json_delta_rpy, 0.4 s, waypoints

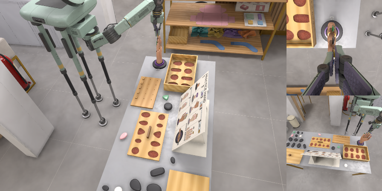R 710 159 287, -2 -1 -100, -98 -21 2, 2. Base. Camera 1274 -1027 1125, -36 55 -75, 89 44 -10

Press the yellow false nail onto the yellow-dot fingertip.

{"arm": {"position": {"x": 1.8, "y": 0.9, "z": -2.0}, "rotation": {"roll": 0.4, "pitch": 0.1, "yaw": 0.5}, "grip": 0.00}, "base": {"forward": 0.0, "left": 0.4, "turn_left": 0.0}}
